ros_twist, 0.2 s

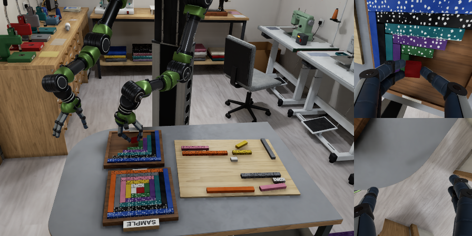R 685 -99 97, 20 2 -98, 96 -22 19, 126, tips 0 -75 146, 12 74 147, -12 74 147. L 565 153 65, -15 23 -96, 52 -81 -28, 25, tips 0 21 145, 12 -21 146, -12 -21 147. Base. Camera 1437 773 828, -77 -36 -52, -45 89 4

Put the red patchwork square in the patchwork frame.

right_twist: {linear: {x: 0.000, y: 0.000, z: 0.000}, angular: {x: 0.00, y: 0.00, z: 0.00}}
right_gripper: {position: 0.126}
right_thumb: {thumb_x: 0.000, thumb_y: 0.000, thumb_z: 0.000}
right_index: {index_x: 0.000, index_y: 0.000, index_z: 0.000}
right_middle: {middle_x: 0.000, middle_y: 0.000, middle_z: 0.000}
left_twist: {linear: {x: -0.001, y: -0.006, z: -0.073}, angular: {x: 0.00, y: 0.00, z: -0.02}}
left_gripper: {position: 0.010}
left_thumb: {thumb_x: 0.000, thumb_y: 0.000, thumb_z: 0.000}
left_index: {index_x: 0.000, index_y: 0.000, index_z: 0.000}
left_middle: {middle_x: 0.000, middle_y: 0.000, middle_z: 0.000}
cmd_vel: {linear: {x: 0.000, y: 0.000}, angular: {z: 0.00}}
